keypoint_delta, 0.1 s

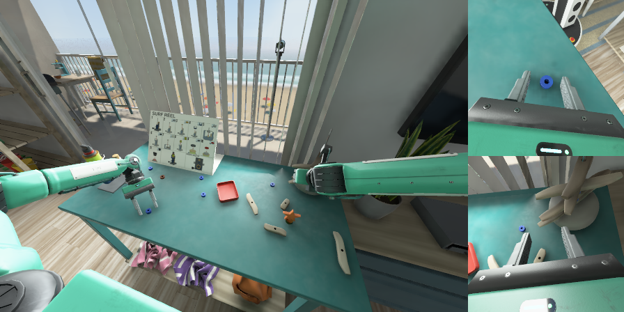R 268 436 427, 12 69 71, 99 0 -17, 52. L -370 582 389, 41 69 -59, -82 -1 -58, 52. Base. Head 17 36. Camera 601, 0 61 79, 100 1 0

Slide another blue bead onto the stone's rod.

R500500500 L500500499532501524467500478 B500500500
